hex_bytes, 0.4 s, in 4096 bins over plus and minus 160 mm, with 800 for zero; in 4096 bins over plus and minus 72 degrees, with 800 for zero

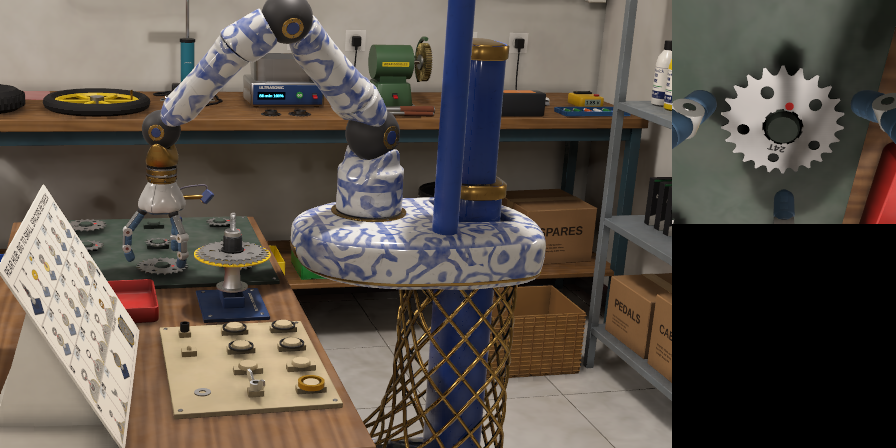R -321 651 1951, 0 100 -1, -27 -1 -96, 107, tips 0 -61 147, 53 30 147, -53 31 147. Base. Camera 689, 1 28 96, 100 -4 0

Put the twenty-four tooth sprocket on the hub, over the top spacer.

7F77F28A180E7FA8003FF800800800800800800800800800800800800
